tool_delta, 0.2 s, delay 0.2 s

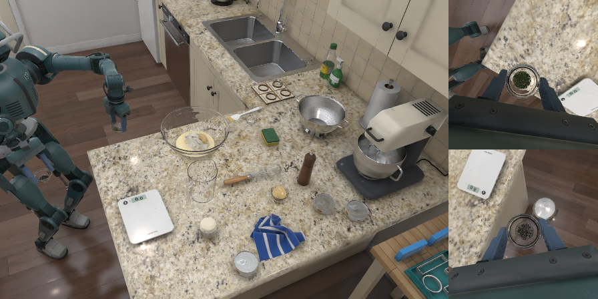R -587 1014 862, 44 86 -26, -50 -1 -86, 57. L -392 1054 1183, -6 100 -7, 76 0 -65, 57. Base. Camera 1240, 4 70 71, 100 -5 0

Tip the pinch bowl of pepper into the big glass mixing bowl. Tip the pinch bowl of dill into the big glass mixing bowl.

R500500500500500500490 L500500500500500500490 B495514492
